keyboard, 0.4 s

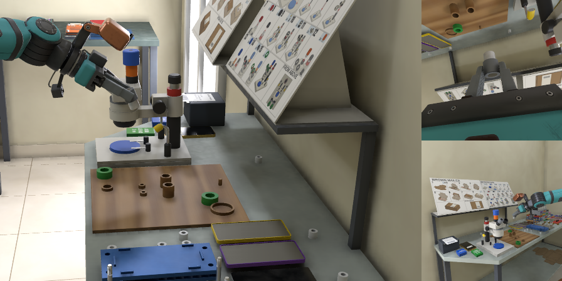R -174 408 1372, 84 52 15, -16 -1 99, 29. Camera 637, 1 35 94, 100 -4 0

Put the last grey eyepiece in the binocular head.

> a64 r19 w67 i2 q1 l12 x9
